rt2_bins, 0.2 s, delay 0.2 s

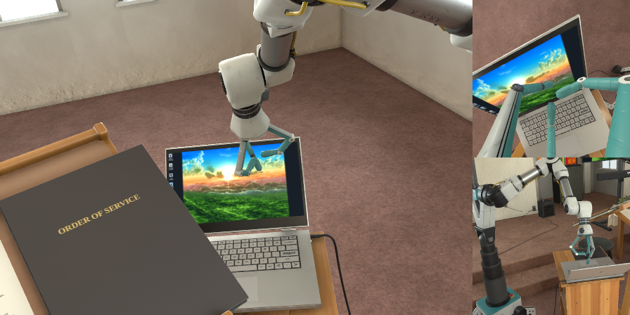R 219 -712 883, -26 -26 -93, 3 96 -28, 9, tips 0 0 200, 14 8 146, -14 8 146. Base. Camera 770 84 1472, -46 -74 -50, -81 58 -12

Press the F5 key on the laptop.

0 159 131 105 123 114 113 242 128 128 128 128 128 128 128 128 128 128 128 128
